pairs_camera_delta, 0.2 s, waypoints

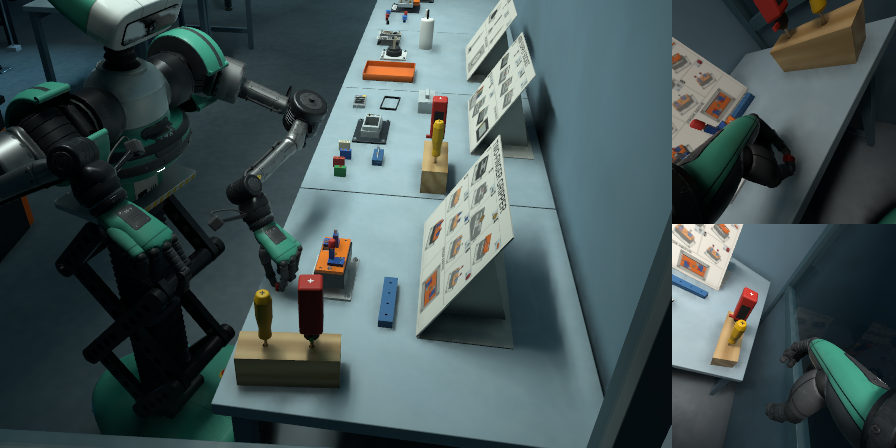R -275 85 970, -1 83 55, 90 24 -35, 65, tips 15 6 124, 23 87 126, 6 87 125, -10 40 66, -21 39 59. L -126 133 1365, -1 83 55, -77 -35 53, 3, tips 15 -32 124, 16 -56 126, 6 -44 68, -9 -40 60, -20 -39 54. Base. Camera 883, 0 -83 -55

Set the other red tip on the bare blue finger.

R: position x=+0 y=+0 z=+0 thumb thumb_x=-1 thumb_y=-1 thumb_z=+0 middle middle_x=+0 middle_y=+1 middle_z=+0 ring ring_x=+0 ring_y=+0 ring_z=+0 little little_x=+0 little_y=+0 little_z=+0 | L: position x=+1 y=-11 z=-7 grip=-3 thumb thumb_x=+1 thumb_y=-8 thumb_z=-2 index index_x=+1 index_y=+8 index_z=-2 middle middle_x=+0 middle_y=+0 middle_z=+0 ring ring_x=+0 ring_y=+0 ring_z=+0 little little_x=+1 little_y=+0 little_z=+0 | base forward=+0 left=+0 turn_left=+0.0
